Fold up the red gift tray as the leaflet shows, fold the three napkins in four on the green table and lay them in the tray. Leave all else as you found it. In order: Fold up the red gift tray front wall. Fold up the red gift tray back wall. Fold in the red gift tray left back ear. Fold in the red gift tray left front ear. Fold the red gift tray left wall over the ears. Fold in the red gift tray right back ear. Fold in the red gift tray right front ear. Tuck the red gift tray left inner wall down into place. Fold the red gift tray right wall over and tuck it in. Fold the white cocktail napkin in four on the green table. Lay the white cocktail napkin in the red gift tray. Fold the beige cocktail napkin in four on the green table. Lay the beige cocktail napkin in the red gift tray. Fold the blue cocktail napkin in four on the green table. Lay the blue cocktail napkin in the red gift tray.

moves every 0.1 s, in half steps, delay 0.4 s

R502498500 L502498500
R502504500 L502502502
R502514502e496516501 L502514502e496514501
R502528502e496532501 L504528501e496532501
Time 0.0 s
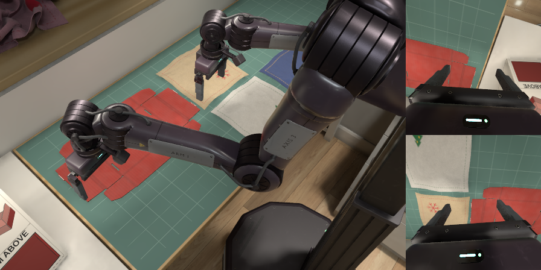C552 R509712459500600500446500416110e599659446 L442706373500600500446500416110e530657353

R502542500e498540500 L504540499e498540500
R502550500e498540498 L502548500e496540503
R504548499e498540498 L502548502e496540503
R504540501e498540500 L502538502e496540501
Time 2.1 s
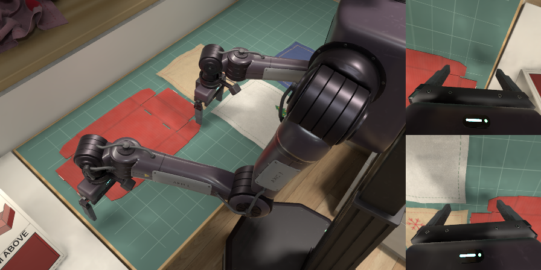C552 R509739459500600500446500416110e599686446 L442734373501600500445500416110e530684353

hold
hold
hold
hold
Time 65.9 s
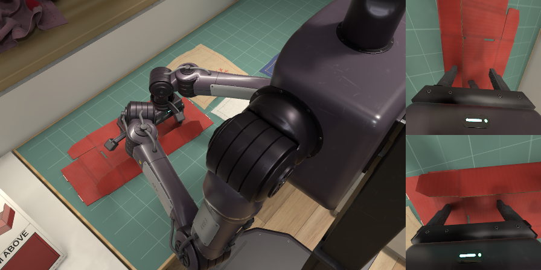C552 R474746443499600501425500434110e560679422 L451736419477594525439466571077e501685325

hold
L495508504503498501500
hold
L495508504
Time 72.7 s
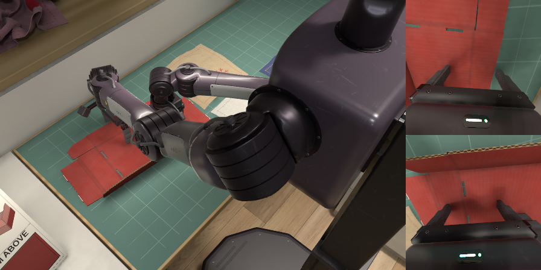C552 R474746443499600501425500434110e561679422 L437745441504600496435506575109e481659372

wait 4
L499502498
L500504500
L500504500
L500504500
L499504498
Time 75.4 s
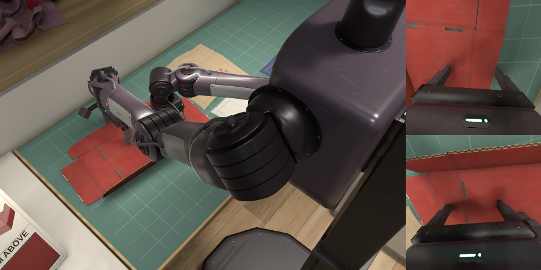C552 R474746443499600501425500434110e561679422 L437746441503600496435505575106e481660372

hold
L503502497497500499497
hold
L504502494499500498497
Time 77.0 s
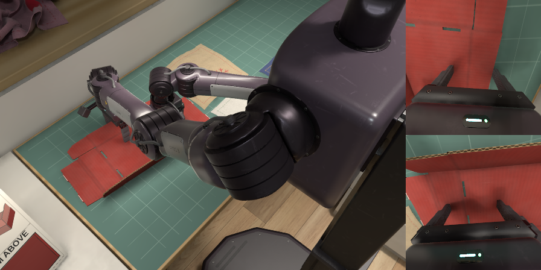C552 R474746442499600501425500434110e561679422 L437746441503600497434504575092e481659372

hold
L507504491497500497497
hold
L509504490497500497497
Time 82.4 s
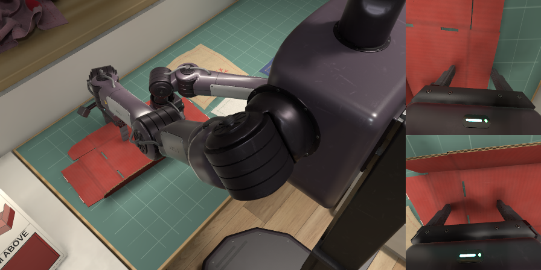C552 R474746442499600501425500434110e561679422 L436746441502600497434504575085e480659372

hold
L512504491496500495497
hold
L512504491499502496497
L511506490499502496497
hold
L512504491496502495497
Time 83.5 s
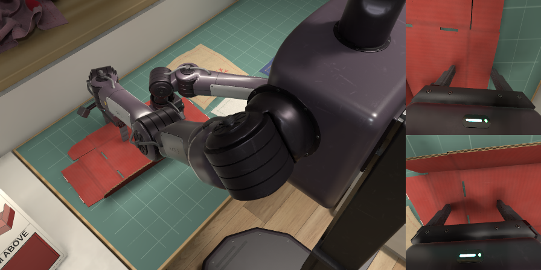C552 R474746442499600501425500434110e561679422 L436746441502600497434503575084e480659372

L511504490497502497497
L511504490497502497497
hold
hold
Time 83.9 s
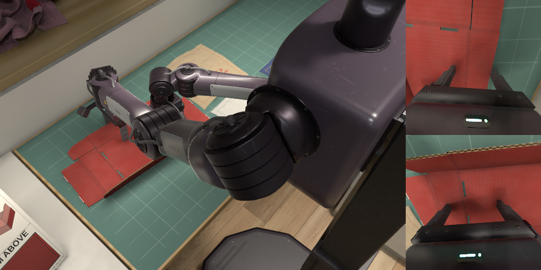C552 R474746442499600501425500434110e561679422 L436746442502600497434504575084e480658373

L512504491497500497497
hold
L511504490497502497497
hold
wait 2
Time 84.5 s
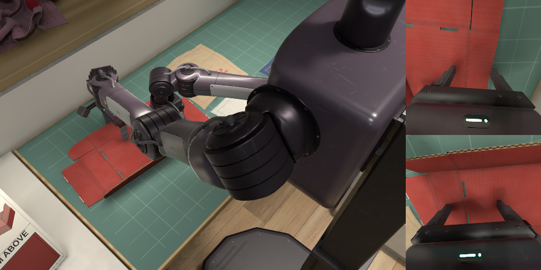C552 R474746442499600501425500434110e561679422 L436746442502600497434504575083e480659372

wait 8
L513500489
L513496489
L513492489
L515490488
L515488488
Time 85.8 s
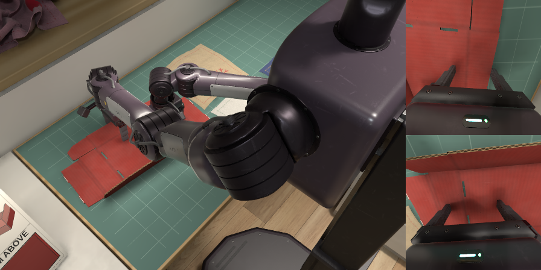C552 R474746442499600501425500433110e561679422 L436746441502600497434503575084e481660371

L516488486
L518488485
L518488485
L518490485
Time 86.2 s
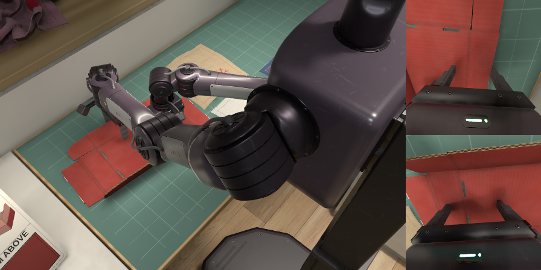C552 R474746442499600501425500433110e561679421 L436743441502600497434503575084e482662369

L518494485
L518496485496502495497
L517498483
L504494494499500498497
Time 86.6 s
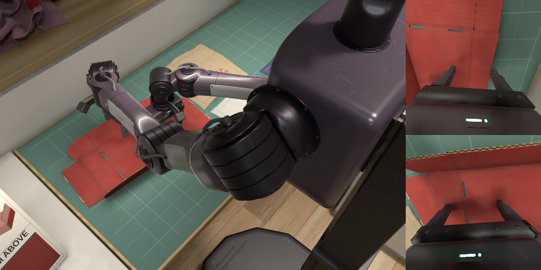C552 R474746442499600501425500433110e561679422 L438739440501600498434503575083e484666367

hold
L498500501500500500497
hold
L498502501500500500496
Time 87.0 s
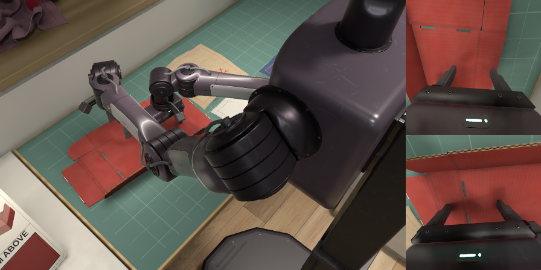C552 R474746442499600501425500433110e561679422 L440737437503600496434505575080e486668365

L498500501
hold
hold
L500502500
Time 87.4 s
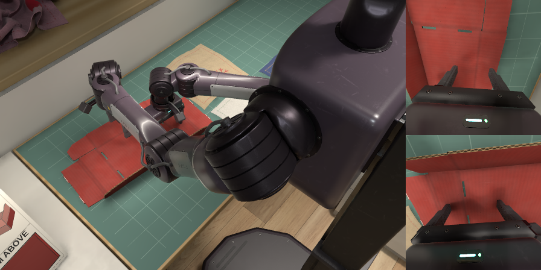C552 R474746442499600501425500433110e561679422 L440737437503600496434505575074e486668365

hold
hold
hold
L499502503
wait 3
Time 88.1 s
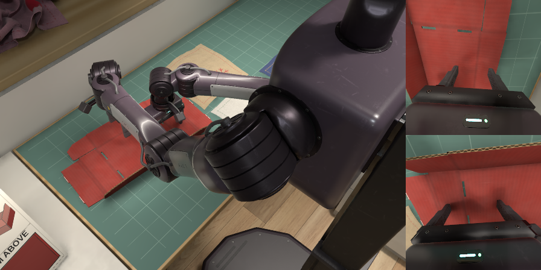C552 R474746442499600501425500433110e561679422 L440737437503600496434505575070e486668365

L497500499499500498540
L495500498497500499500
L490500497
L486502497497498499500
L485502499
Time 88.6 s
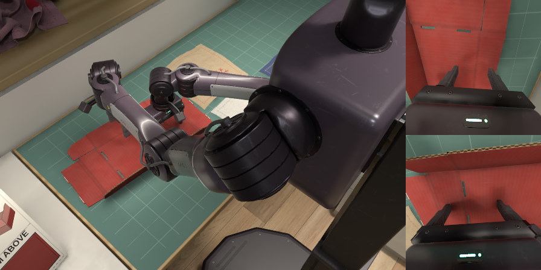C552 R474746442499600501425500433110e561679422 L440737437503600496434505575070e485668365

L485500501499500498500
L487502499497500497500
L485504501
L486514503497500497500
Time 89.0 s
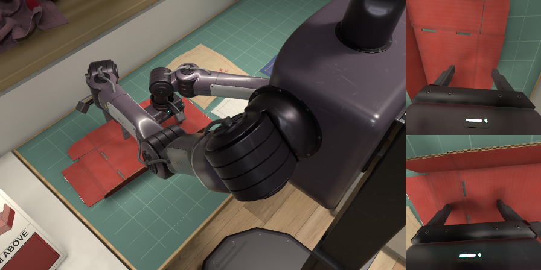C552 R474746442499600501425500433110e561679422 L438737437504600494434507575096e484666366

L486522503
L492524503499500498500
L499524498499500498500
L501518497497500499500
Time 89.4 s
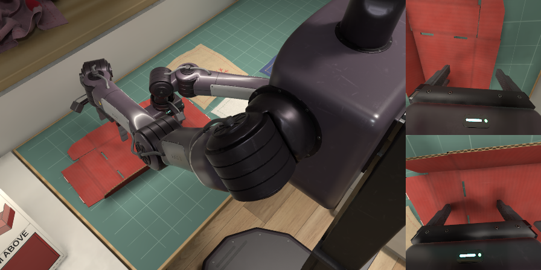C552 R474746442499600501425500433110e561679422 L435738437506600493434510575110e479659371

L503514497
hold
hold
hold
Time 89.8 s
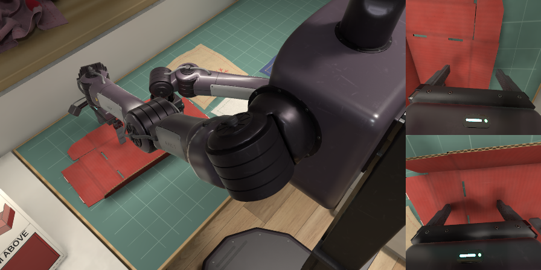C552 R474746442499600501425500433110e561679422 L434743437508599491434512574110e477654374

hold
L502502495e508522486
L507500489e514544474
L510498488e512538474
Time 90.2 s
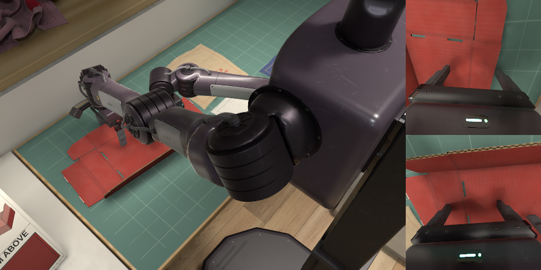C552 R474746442499600501425500433110e561679422 L434745437508599491434512574110e476651376

L509496488499500498500
L507490489496500495500
L507484489491500493500
L509484488490500491500
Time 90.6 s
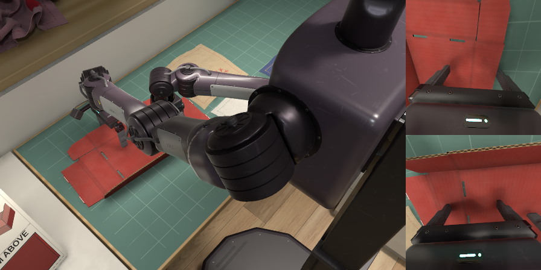C552 R474746442499600501425500433110e561679422 L435744436508599491434512574110e478658372

L510484488490500491500
L512484485488500491500
L513484484488500490497
L515486482490500489500
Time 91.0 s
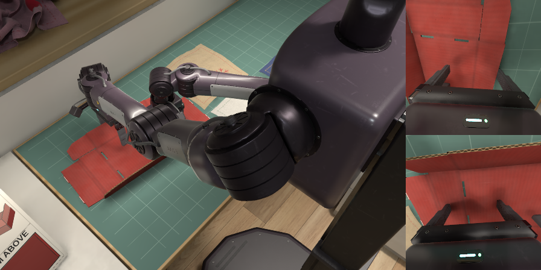C552 R474746442499600501425500433110e561679422 L436741435511599488435516574110e478658372

L516488479490500491497
L518488480491500493497
L518488479493498494497
L518490480494500496497
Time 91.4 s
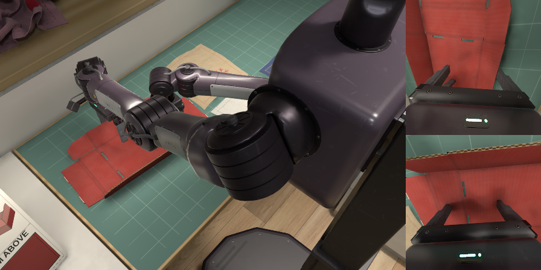C552 R474746442499600501425500433110e561679422 L437737433516597482436525573110e477654374

L517490481
L515494482497500497497
L515498482
L515504482497500497497
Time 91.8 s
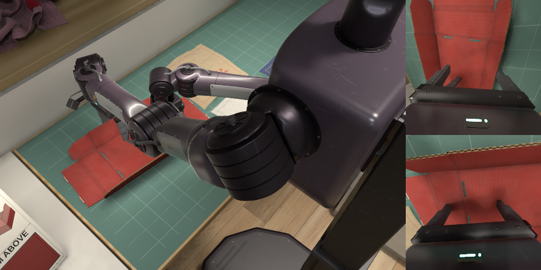C552 R474746442499600501425500433110e561679422 L439733431519596479436529572107e479658372

L517506481
L517510481497500497497
L517514481
L517516481497500497497
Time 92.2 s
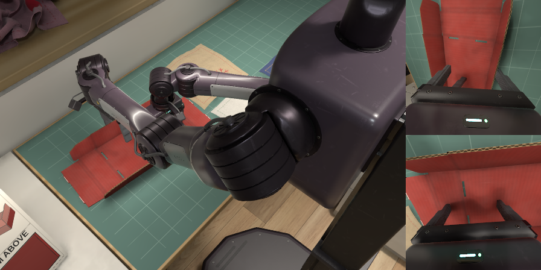C552 R474746442499600501425500433110e561679422 L442731428519596478437529572103e483663369

L515516484
L515518484497498497497
L513520484
L514520486497500497497
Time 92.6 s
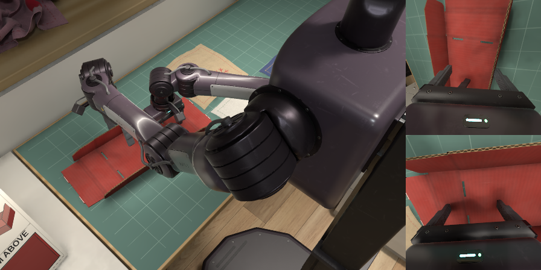C552 R474746442499600501425500433110e561679422 L444732425519596478437529572099e485667367

L510520488
L509518490499500496497
L509518490
L509516490496502495497
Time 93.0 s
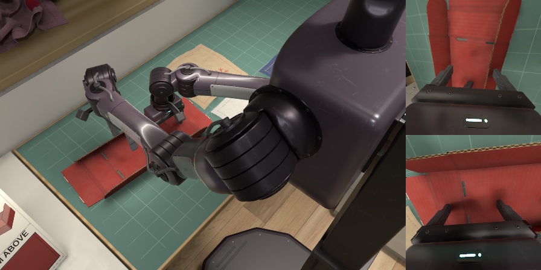C552 R474746442499600501425500433110e561679422 L447735422519596478436529571093e488670364

hold
L510514492494500496497
hold
L509512490496500495497
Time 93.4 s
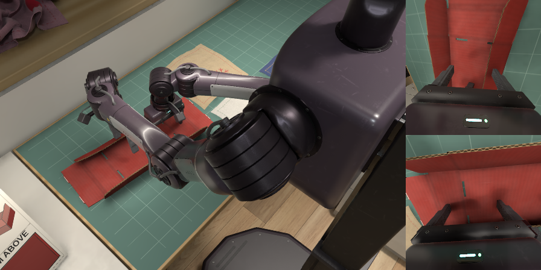C552 R474746442499600501425500433110e561679422 L447736421519596479436528572089e489671363

hold
L509510490495500493497
hold
L509510490494502496497
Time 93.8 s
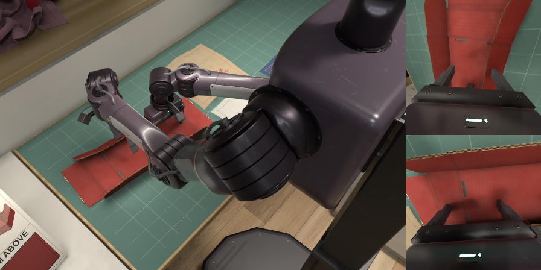C552 R474746442499600501425500433110e561679422 L447737422518596479436528572087e489671363

L509510490494502496497
L509510490494500496497
hold
L509508490495500493496
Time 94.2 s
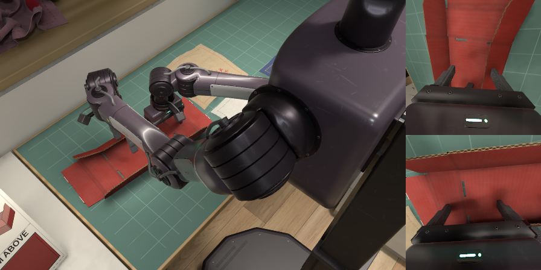C552 R474746442499600501425500433110e561679422 L447737422518596479436528572085e489671363

hold
L508506493
L505500496494500496500
L500494504497500497500
